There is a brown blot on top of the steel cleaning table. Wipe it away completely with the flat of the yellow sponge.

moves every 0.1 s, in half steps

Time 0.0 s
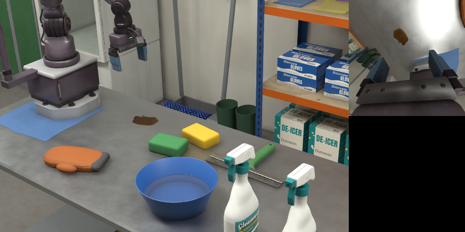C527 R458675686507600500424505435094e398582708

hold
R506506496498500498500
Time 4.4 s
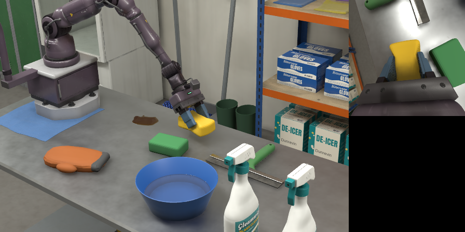C527 R511714658542576451424500435048e449619696

R457456574500502502500
R451474584
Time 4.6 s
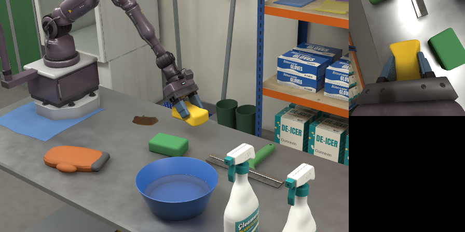C527 R506710667541577451424500435048e446612699

R448490590500502500500
R448500592
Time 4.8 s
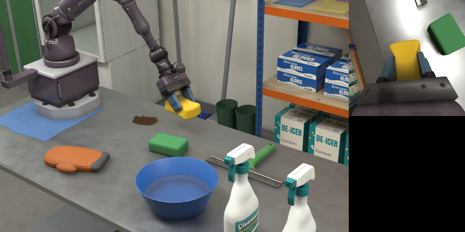C527 R500710677541577451423500436048e444607701

R448502594
R448506594500502500500
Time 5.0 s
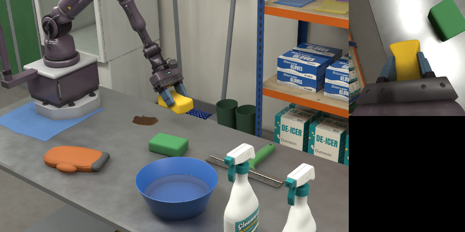C527 R494710687541576451423500436048e443605704

R450514590
R457532576
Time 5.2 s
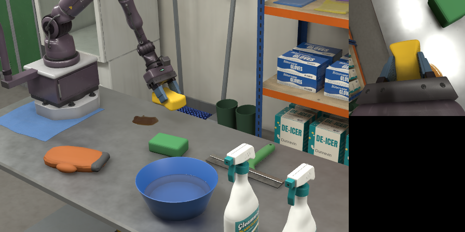C527 R489712696541576450423500436048e444604707

R466546557
R479546535
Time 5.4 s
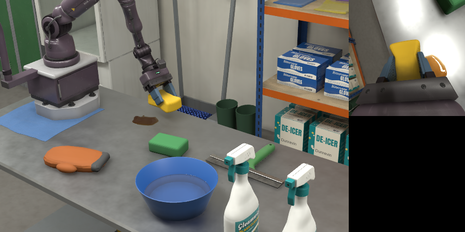C527 R485717702541576450423500436048e448608708

R491536518
R496520508
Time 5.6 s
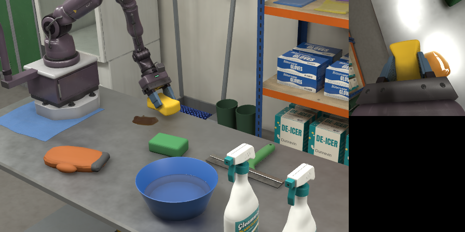C527 R485720703541576450423500436048e450611708

hold
hold
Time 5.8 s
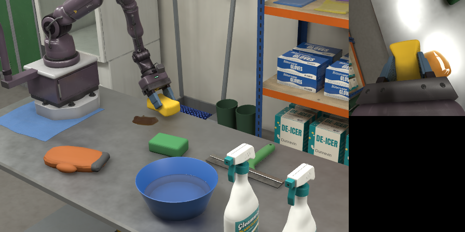C527 R484721703541576450423500436048e451612708

hold
R498514498
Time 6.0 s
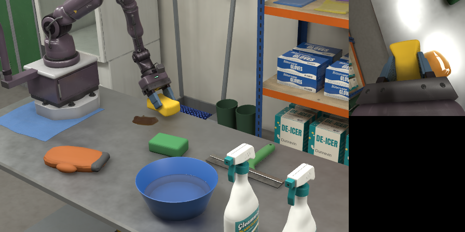C527 R484721703541577450423500436048e451612708

R496528496
R488530490
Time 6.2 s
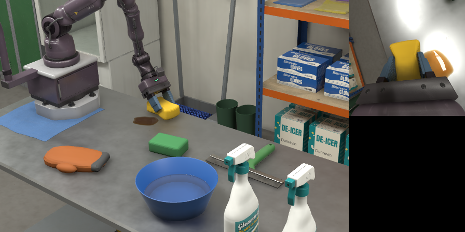C527 R484724703541577450423500436048e452615707

R481526483
R471516477
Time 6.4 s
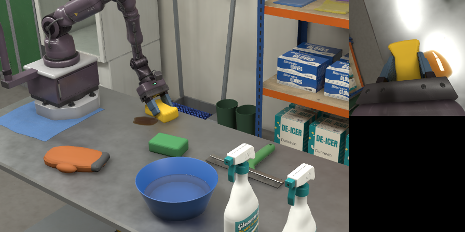C527 R482726701542576450423500436048e453617705

R461508472
R457506468
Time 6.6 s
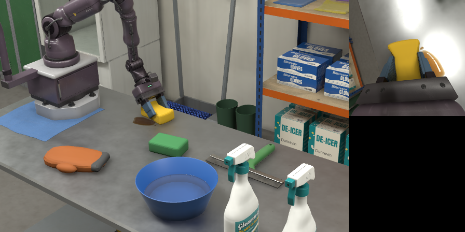C527 R478727698542576450423501436048e452617702

R457506466
R457504466
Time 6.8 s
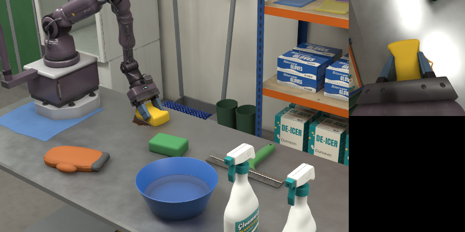C527 R473727694542576451423501436048e450617700

R457504468
R457504468e477502465
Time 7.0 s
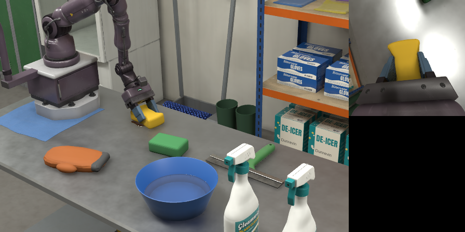C527 R469727691542576451423501436048e448617697

R457504468
R455504480
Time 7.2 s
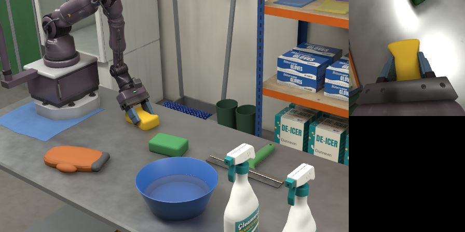C527 R465727687542576450423501436048e445617693

R454504498
R465504521
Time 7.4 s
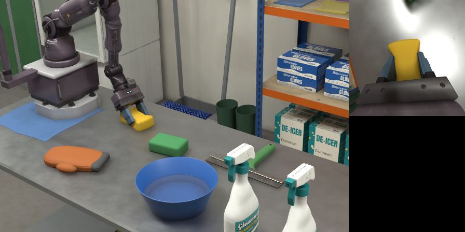C527 R460727688542576450423501436048e444617691

R482504543
R512504550
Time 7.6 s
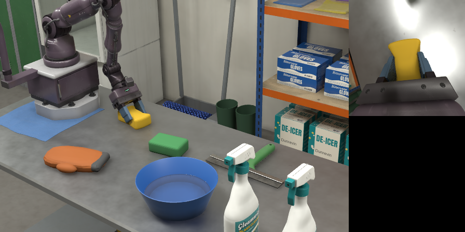C527 R459727693541576450423500437048e446619692

R538504547
R550504544
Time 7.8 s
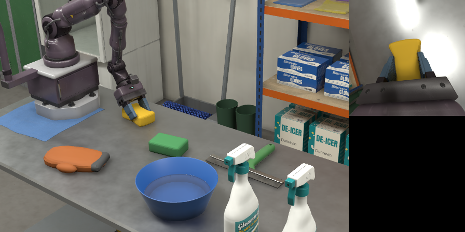C527 R464727697541576450423500437048e449619696

R550502542
R547490536502500500500
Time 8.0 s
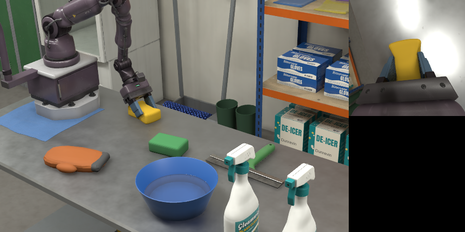C527 R469726701541576450423500437048e451619699

R543474528
R536452507
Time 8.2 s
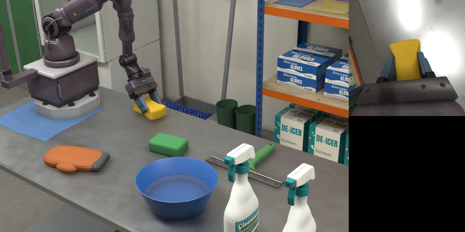C527 R473723704541577450423500437048e451616703

R533440485
R540454456
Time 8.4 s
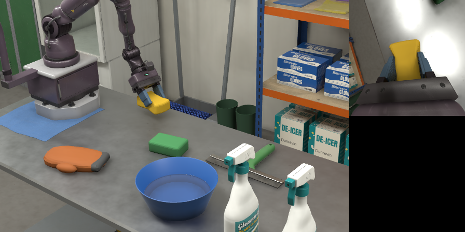C527 R477716701541577451423500437048e447609704

R551476434500498500500
R559490418
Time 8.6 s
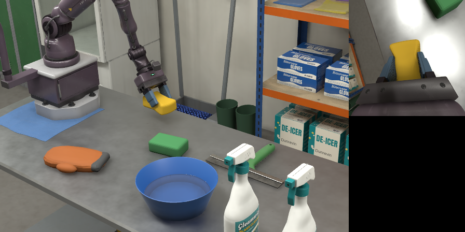C527 R483715693541577451423500436048e444606703

R561496412
R561498412
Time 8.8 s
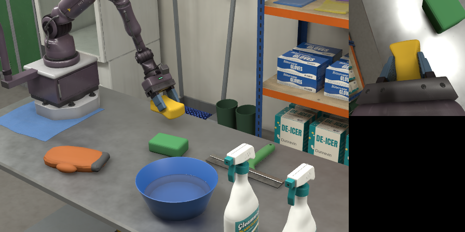C527 R490714683541577451423500436048e443607701

R561496412500498500500
R563496411
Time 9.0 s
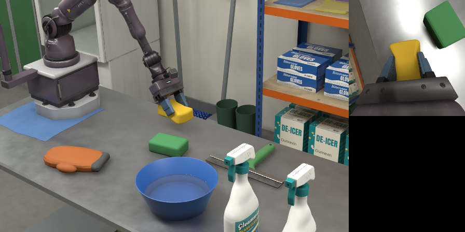C527 R497714674541577451424500435048e443609699

R561498412
R557500420
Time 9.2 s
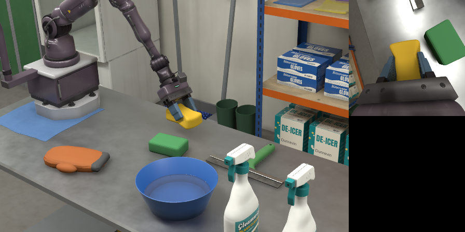C527 R504714664541577451424500435048e445612698

R551498428500498500500
R538498446
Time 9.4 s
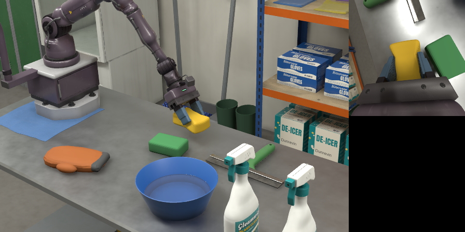C527 R509714656542577452424500435048e447615697

R525498467
R513500485
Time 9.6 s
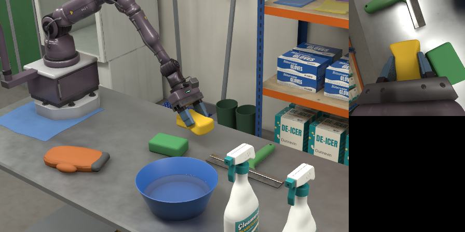C527 R511713654542577452424500435048e449617698

hold
hold
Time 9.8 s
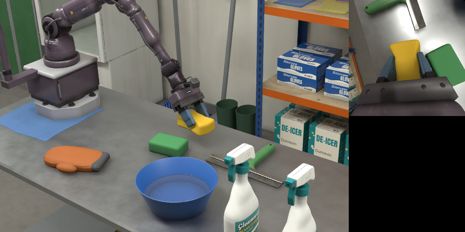C527 R511713654542577452424500435048e449617698

hold
hold
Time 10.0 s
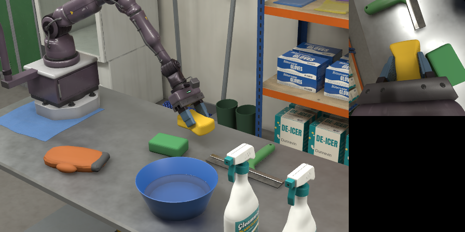C527 R511713654542577452424500435048e449617698

hold
R498502500
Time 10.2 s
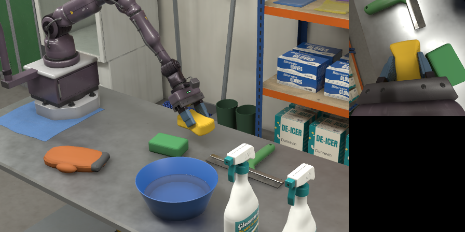C527 R511713654542577452424500435048e449617698

hold
hold
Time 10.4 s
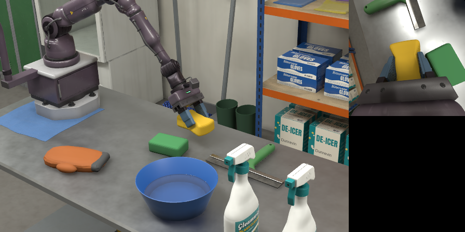C527 R511714654542577452424500435048e449617698

hold
R510510498
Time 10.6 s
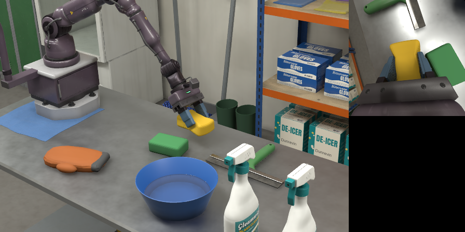C527 R511714653542577452424500435048e449617698

R518524495
R516540495
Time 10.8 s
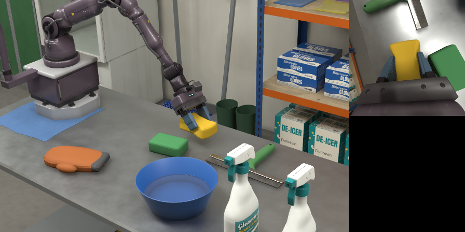C527 R513717653542577452424500435048e451620698

R510548496
R506544498
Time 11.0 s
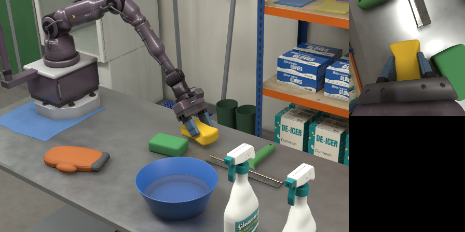C527 R514723653541577452424500435048e452625697

R502532500
R500516500
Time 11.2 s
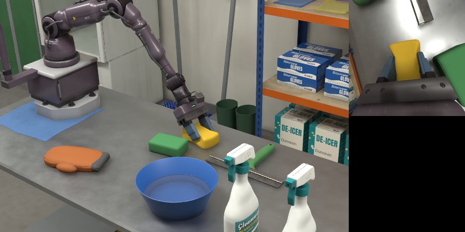C527 R515726653542577452424500435048e453628695

hold
hold
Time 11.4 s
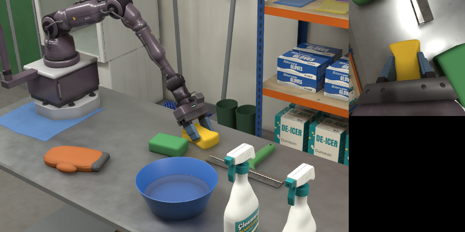C527 R514726653542577452424500435048e453628695

R500502500500500500533
hold
